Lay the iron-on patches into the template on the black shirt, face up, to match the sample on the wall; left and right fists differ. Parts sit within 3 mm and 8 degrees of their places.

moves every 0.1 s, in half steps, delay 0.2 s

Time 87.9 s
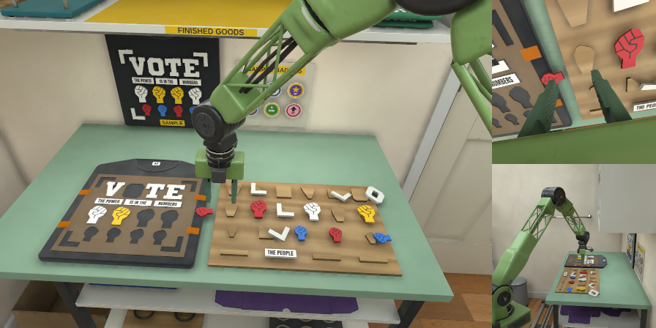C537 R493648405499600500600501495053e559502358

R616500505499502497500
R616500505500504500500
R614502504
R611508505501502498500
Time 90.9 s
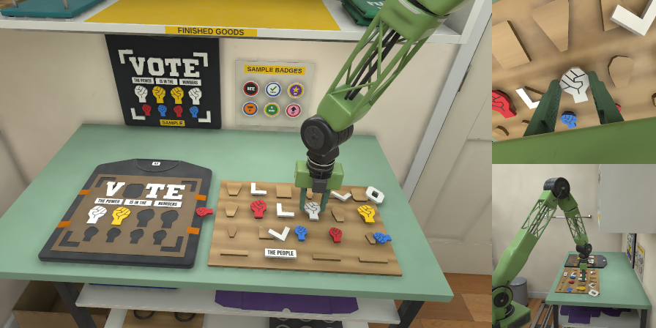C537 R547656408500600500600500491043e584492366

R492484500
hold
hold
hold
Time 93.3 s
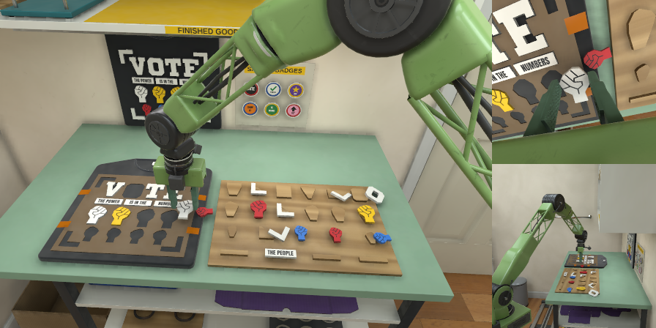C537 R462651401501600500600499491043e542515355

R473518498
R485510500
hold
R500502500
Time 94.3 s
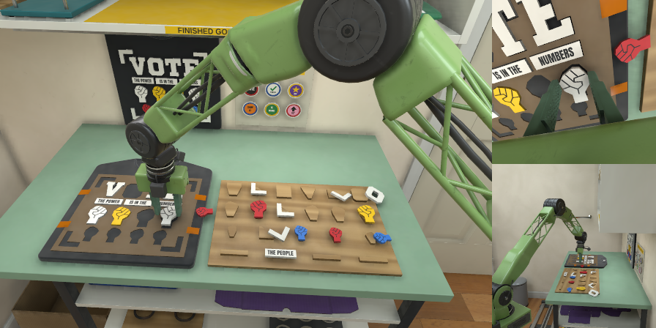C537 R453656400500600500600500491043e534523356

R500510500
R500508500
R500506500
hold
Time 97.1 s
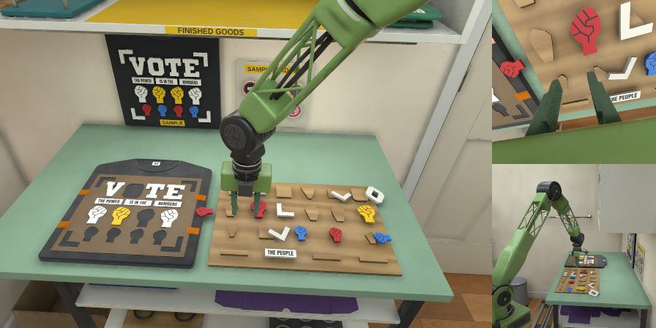C537 R508649393499600500600501495040e566495352

R609500488499498497500
R607500485
R607504487500498500500
R605508487500496500500
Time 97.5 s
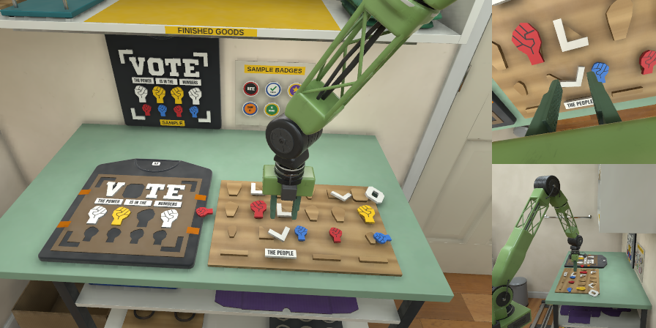C537 R531649391500600500600500496040e578487352

R596514488
R583518490
R563522492501498498500
R544522495
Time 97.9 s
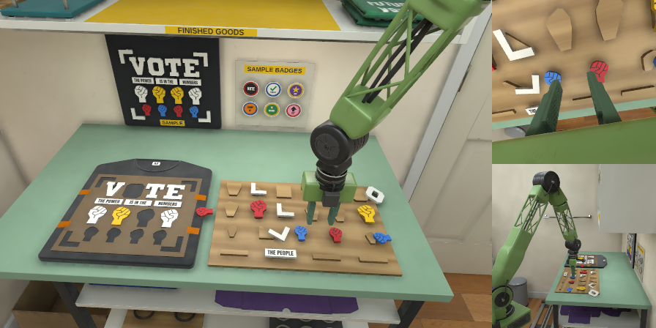C537 R551651388499600500600501498040e588484353

R526516496
R515510498
hold
hold
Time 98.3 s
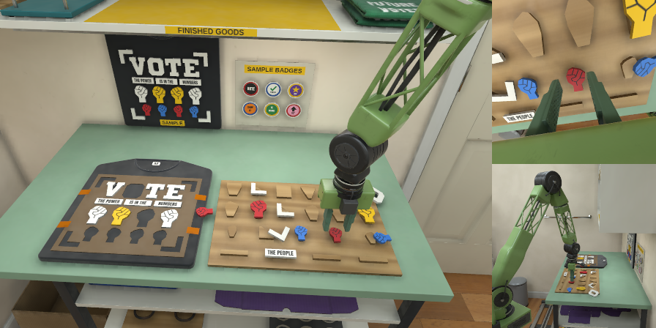C537 R558655387500600500600500499040e589484356

R500500500
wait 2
R500506500
R502514501
R502518501
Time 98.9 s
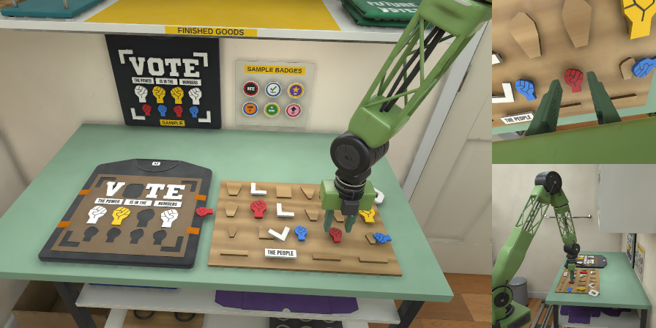C537 R558655387500600500600500499040e588485356

R500514500
R498510499
R500508500
hold
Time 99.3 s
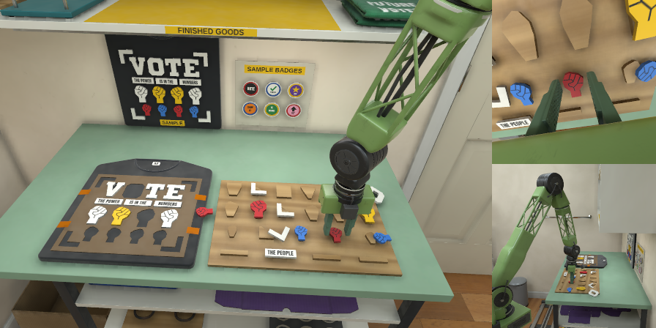C537 R558659387500600500600500499040e586487359

hold
R500500500500498500490
hold
hold
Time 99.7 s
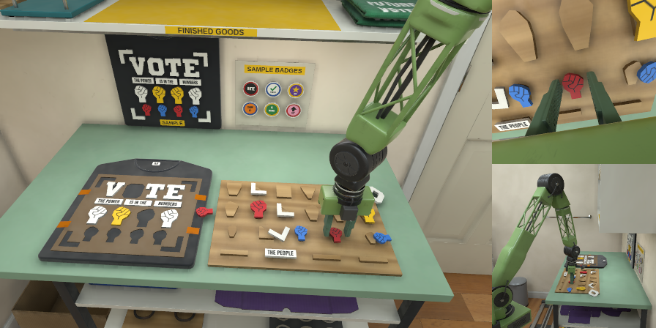C537 R558659387500600500600500499040e586487359

hold
R498498499500500500497
R498488499
R500478500500500500490
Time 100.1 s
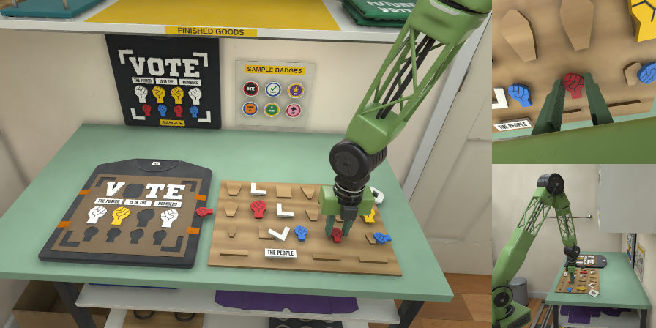C537 R558659387500600500600500500030e586487359

R496474501
R489476501500500500505
R492486500
hold
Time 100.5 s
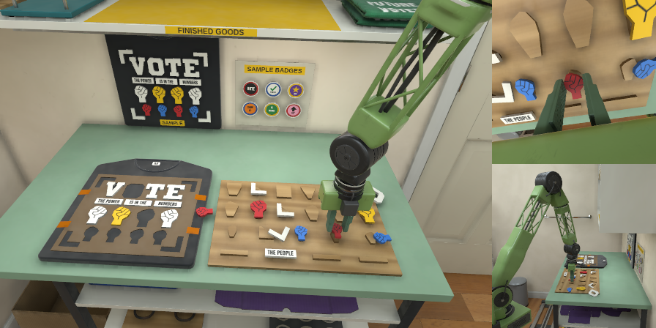C537 R557654387500600500600500500029e589484355

R499500502500500500496
hold
R500500500
hold
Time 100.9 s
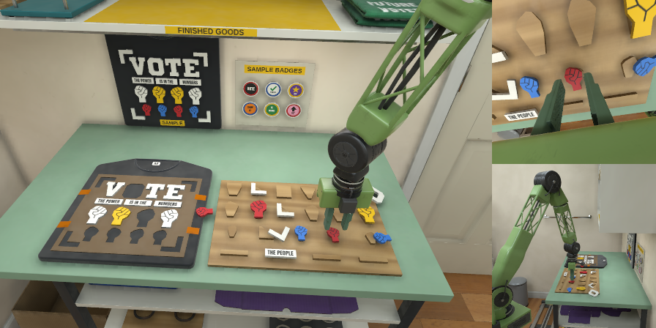C537 R557653387500600500600500500030e589484355

hold
R500500500500500500509
hold
hold
hold
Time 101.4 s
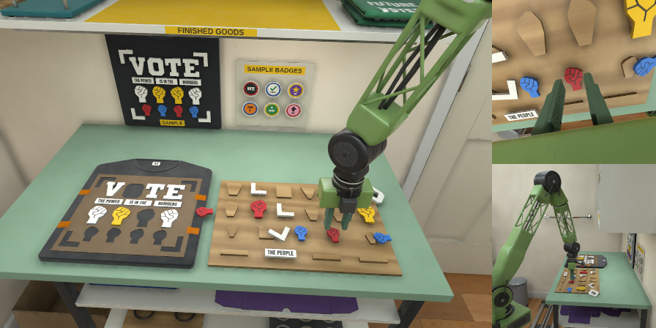C537 R557654387500600500600500500038e589484355

hold
R500504500499492502500
R500506500501486504500
R500510500501488504500
R500514500
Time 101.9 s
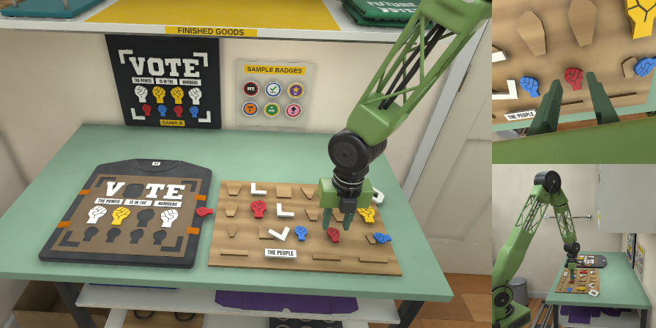C537 R557654387499600500600501503039e589484355

R500518500
R500518500
R500514500
R498510499
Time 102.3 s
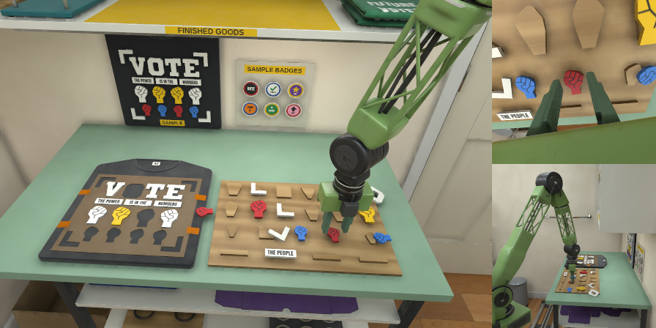C537 R557657387498600500600502507039e587486358

hold
R500502500
R501500503500500500491
R500500500
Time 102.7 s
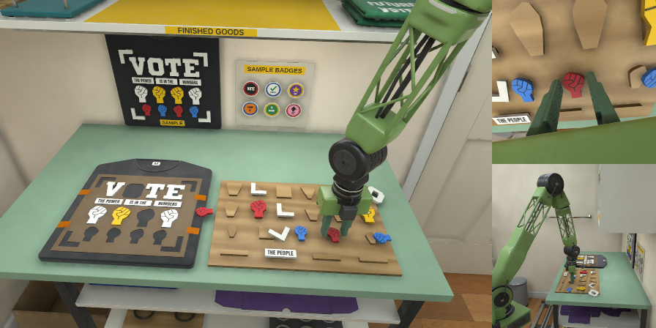C537 R557659387498600500600502507039e586487359

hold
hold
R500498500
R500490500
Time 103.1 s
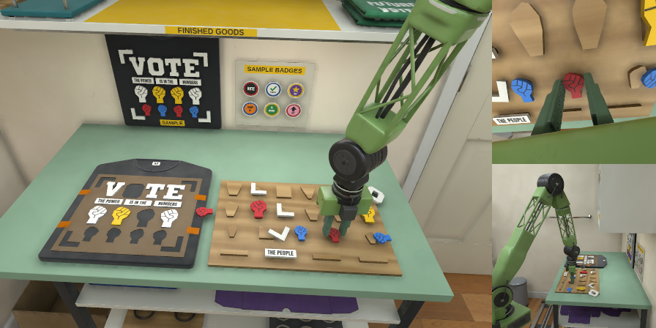C537 R557659387498600500600502507031e586487359

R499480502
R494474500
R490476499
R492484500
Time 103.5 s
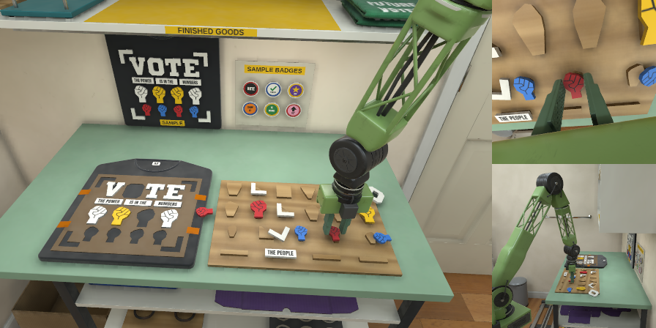C537 R556656387498600500600502507031e588485356

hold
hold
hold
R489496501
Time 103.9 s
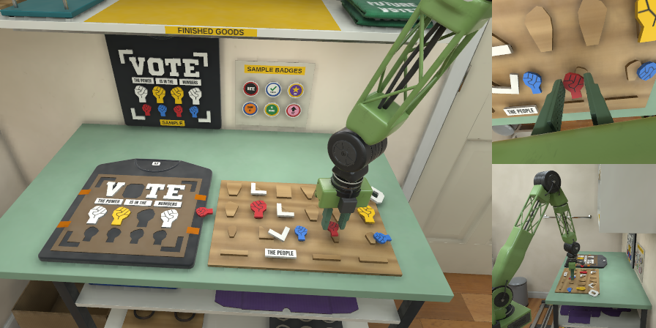C537 R555653387498600500600502507031e589484355

R475490500
R452488500
R432486498500502500500
R408488499
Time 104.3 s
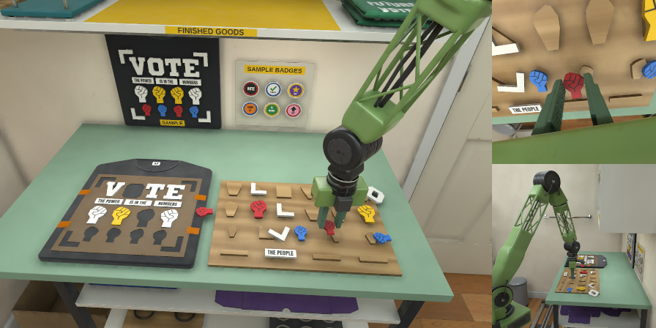C537 R550652387498600500600502507030e587484353

R396490499
R387496500500502500500
R387496500500502500500
R385498500
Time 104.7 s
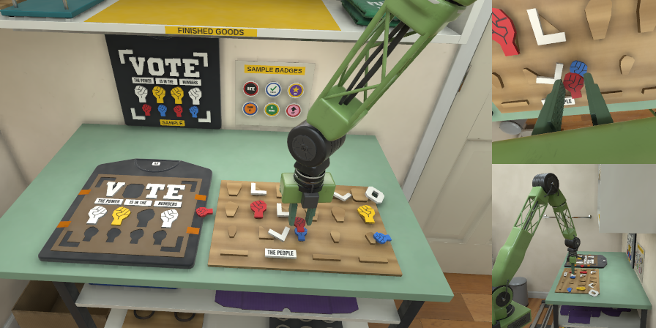C537 R531650387498600500600502506030e580486350

R387500498500502500500
R387500498
R387500500
R385500500499502502500
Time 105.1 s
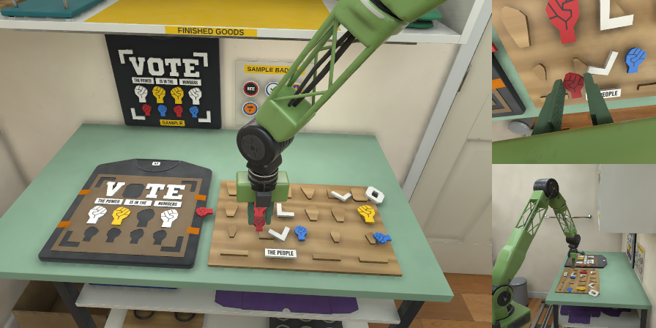C537 R504649387499600500600501504030e564494348

R385502500
R387502500500502500500
R387500498
R387500500
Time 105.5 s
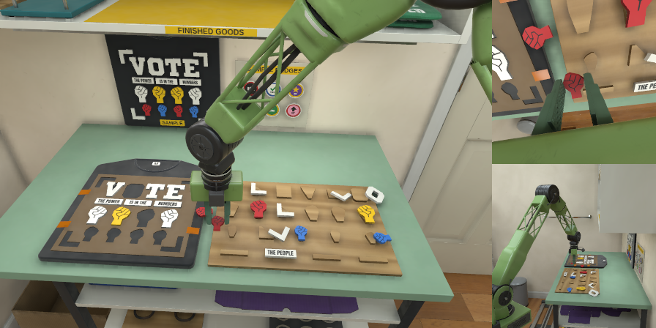C537 R480649387499600500600501503030e551504347

R387500500
R387502500499502502500
R387502498
R387500498502502501500
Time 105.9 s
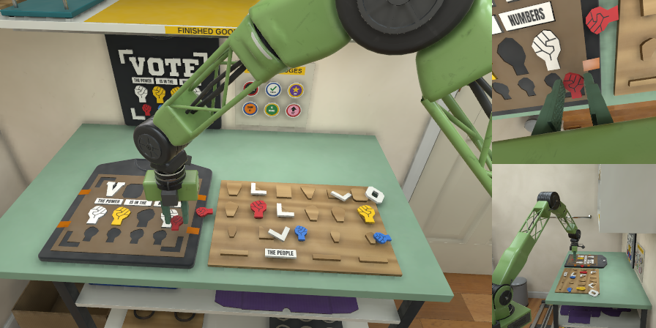C537 R455649387500600500600500502030e538515347

R387502500502502501500
R385506500500502500500
R389512501
R399516500499502502500
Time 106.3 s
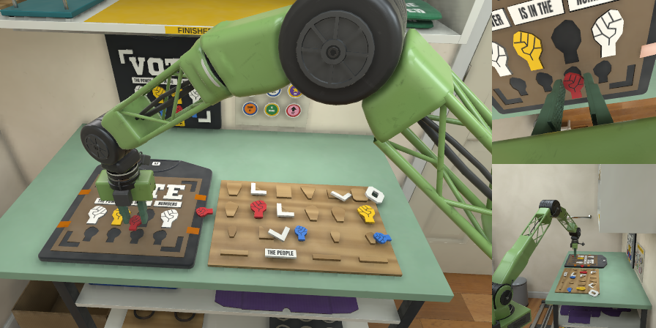C537 R434649386500600500600500501030e527526346

R415520498
R435524499500502500500
R454524500
R472518502
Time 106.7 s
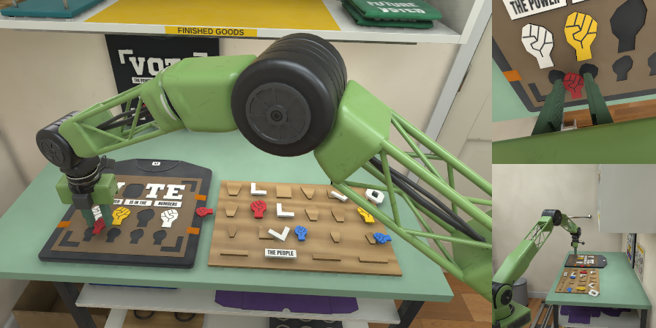C537 R412654386501600500600499500030e512548347

R483510501
hold
hold
hold
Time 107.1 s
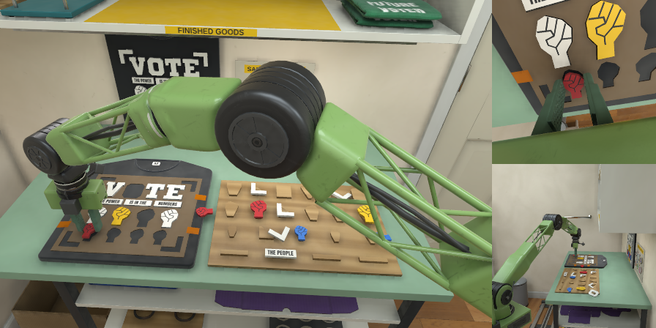C537 R408656386500600500600500499030e509553347

R500500500
R500502500
R500506500
R500510500
R500512500
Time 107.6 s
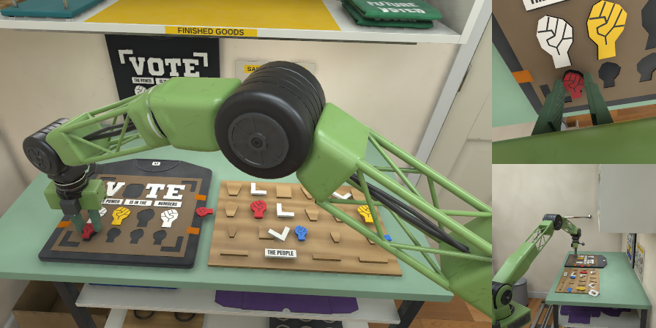C537 R408656386500600500600500499030e509553347

R500510500
R500508500
hold
R500502500
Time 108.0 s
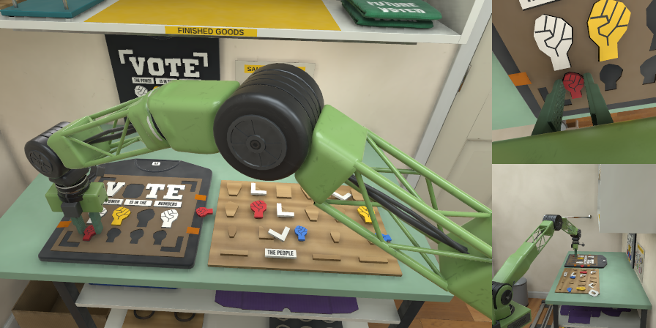C537 R408658386500600500600500499030e509554347

hold
hold
R500500500500500500504
hold
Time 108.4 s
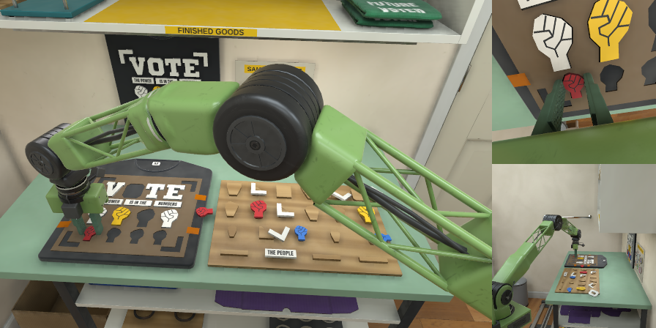C537 R408659386500600500600500499030e508554347

hold
hold
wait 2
R498488499
R500476500
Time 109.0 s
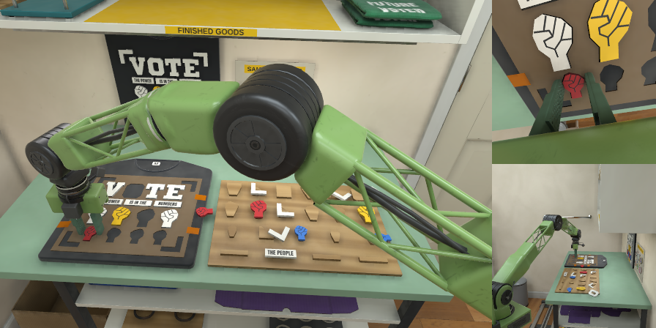C537 R408659386500600500600500499034e508554347

R511466499
R525466501500500500506
R546470502
R565476501
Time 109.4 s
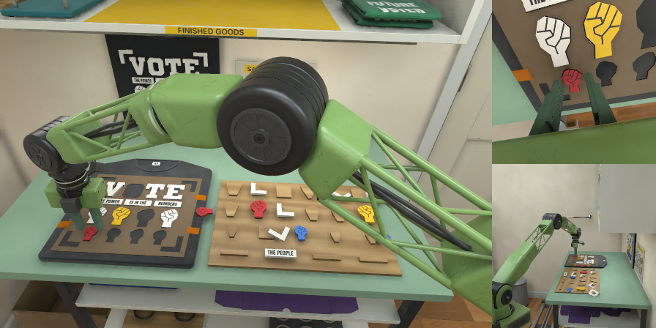C537 R409654386500600500600500499035e510552347

R588482500
R602488501
R608494502
R608496502
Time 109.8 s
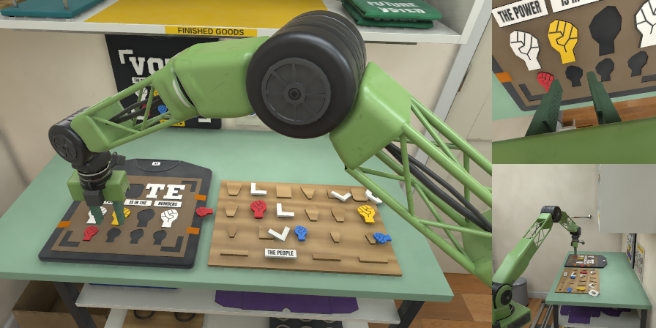C537 R428649387500600500600500499040e522532346

R608500502
R609500500
R607500500
R608498502
